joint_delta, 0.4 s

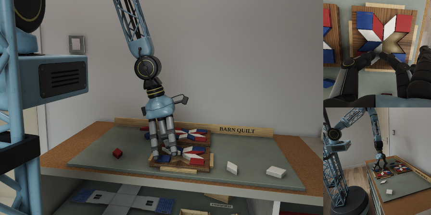R joints -7 52 -25 126 74 2 91, 549 -207 59, 4 -30 -95, -99 -13 0, 9, tips 0 -16 176, 30 116 164, 0 16 178, -30 115 166. Torso joints 635. Camera -352 -446 391, 93 29 -21, 30 -95 2

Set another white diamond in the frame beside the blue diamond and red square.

R500500500500500500500510t500494500i500509493m500503500r500509492
